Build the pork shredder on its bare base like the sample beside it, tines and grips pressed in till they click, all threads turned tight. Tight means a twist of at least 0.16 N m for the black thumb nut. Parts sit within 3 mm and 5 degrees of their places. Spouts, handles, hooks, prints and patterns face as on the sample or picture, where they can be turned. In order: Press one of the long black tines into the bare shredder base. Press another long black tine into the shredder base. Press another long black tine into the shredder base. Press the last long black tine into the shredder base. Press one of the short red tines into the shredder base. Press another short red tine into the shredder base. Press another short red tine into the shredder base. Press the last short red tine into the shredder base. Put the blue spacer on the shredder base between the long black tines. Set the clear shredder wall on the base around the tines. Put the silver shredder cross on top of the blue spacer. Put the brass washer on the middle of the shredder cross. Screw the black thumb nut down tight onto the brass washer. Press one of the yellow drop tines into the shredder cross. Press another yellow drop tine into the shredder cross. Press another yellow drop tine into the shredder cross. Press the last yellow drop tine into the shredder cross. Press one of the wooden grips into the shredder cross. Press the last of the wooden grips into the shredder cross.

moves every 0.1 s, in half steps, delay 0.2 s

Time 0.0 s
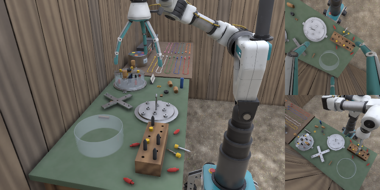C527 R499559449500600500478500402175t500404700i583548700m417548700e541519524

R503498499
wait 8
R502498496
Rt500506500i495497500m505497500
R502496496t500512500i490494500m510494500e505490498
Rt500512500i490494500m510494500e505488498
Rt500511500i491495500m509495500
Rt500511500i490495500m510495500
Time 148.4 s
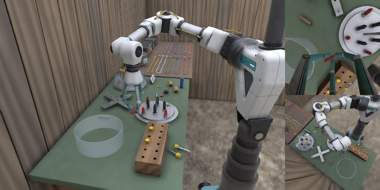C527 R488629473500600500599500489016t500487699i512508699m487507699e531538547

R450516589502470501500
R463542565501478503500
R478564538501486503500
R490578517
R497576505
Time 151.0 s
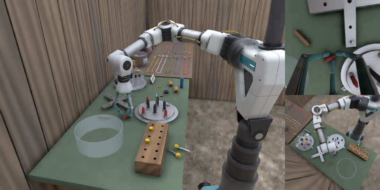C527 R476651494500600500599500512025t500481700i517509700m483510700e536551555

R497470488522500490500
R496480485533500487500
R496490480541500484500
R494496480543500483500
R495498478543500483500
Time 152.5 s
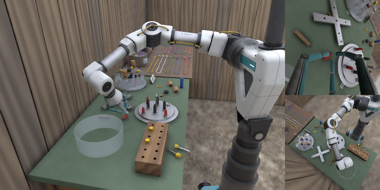C527 R474642491523580555595470504026t500481700i517509700m483510700e513547511

R505524498500498500500
R505532498
R503532499
R501528498
R501522498t500503500i497499500m503498500
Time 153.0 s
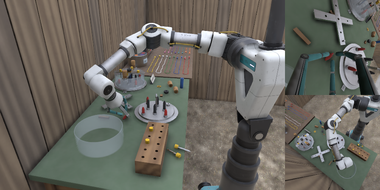C527 R475646491523580556595470504026t500481700i517509700m483510700e513549510

R504516497t500505500i496498500m504497500
R504510497t500505500i496498500m504497500
Rt500501500i499499500m501499500
Rt500504499i494497498m506496498
Rt500504498i494496497m507495497
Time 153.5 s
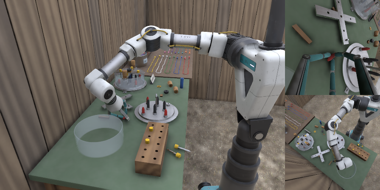C527 R474650491522580556595470504017t500486699i513508700m487508700e512552510

R503502499t500505499i494496498
Rm506494498
R503498499i495498499
R503486499
R505470498498500499500e503478504
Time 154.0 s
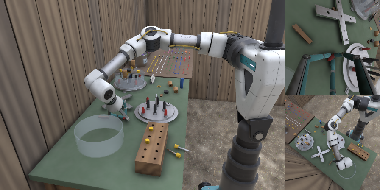C527 R474651491522580556595470504014t500487699i511506699m489508699e512552509

R512456492490500502500t500504499i498499500m505494498e510466527
R522452486480498504500t500503499i500499500m504495498
R532458478471498506500
R539464474464498507500
R543466469459498507500t500504498i498500499m505494497
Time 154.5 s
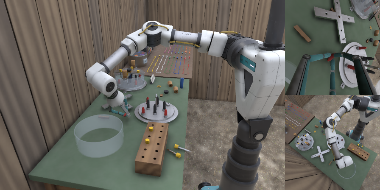C527 R476645489521584550596472507013t500486699i510506699m488507699e514547513

R543466469456498508500t500505498m505493497
R544468467456496508500i498499499
R544470467456496510500
R544470467457496511500
R545472470457496511500
